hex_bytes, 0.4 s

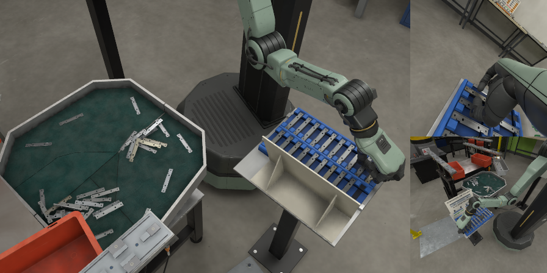R 451 921 530, 4 100 0, 71 -3 -70, 7, tips 22 37 129, 25 72 131, 8 53 77, -13 50 67. Base. Camera 1010, -1 81 58, 100 1 0

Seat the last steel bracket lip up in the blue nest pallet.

7676416658727B9857F1C8008277F37F38237F480080485C8007EE84D800800800
